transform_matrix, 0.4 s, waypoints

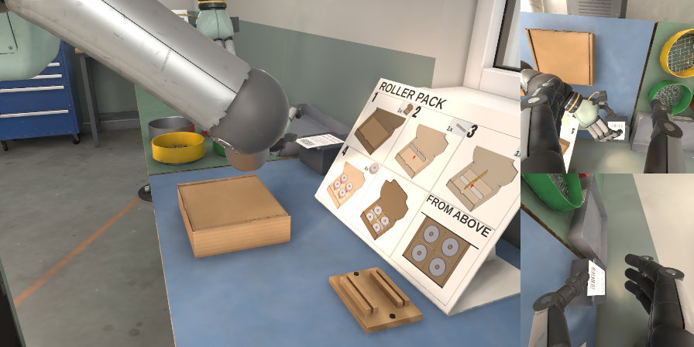R 589 202 930, 61 77 -18, 21 5 98, 53, tips 0 -36 145, 23 34 146, 0 34 146, -23 34 147. L 415 179 1061, 0 -6 -100, 1 100 -6, 126, tips 0 76 145, 23 -74 146, 0 -74 146, -23 -74 147. Base. Camera 224 -747 1234, 27 88 -39, 95 -30 -1
right matrix: -0.765 0.214 0.608 0.589 0.630 0.053 0.774 0.202 0.133 0.975 -0.175 0.930; gripper: 0.053; thumb: 0.000 -0.036 0.145; index: 0.023 0.034 0.146; middle: 0.000 0.034 0.146; ring: -0.023 0.034 0.147
left matrix: -1.000 0.013 0.004 0.415 0.013 0.998 -0.062 0.179 -0.004 -0.062 -0.998 1.061; gripper: 0.126; thumb: 0.000 0.076 0.145; index: 0.023 -0.074 0.146; middle: 0.000 -0.074 0.146; ring: -0.023 -0.074 0.147
base: 0.000 0.000 0.000

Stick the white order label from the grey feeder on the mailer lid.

right matrix: -0.767 0.201 0.609 0.595 0.627 0.034 0.778 0.207 0.136 0.979 -0.152 0.930; gripper: 0.052; thumb: 0.000 -0.037 0.145
left matrix: -1.000 0.013 0.004 0.415 0.013 0.998 -0.062 0.178 -0.004 -0.062 -0.998 1.061; thumb: 0.000 0.075 0.145; index: 0.023 -0.073 0.146
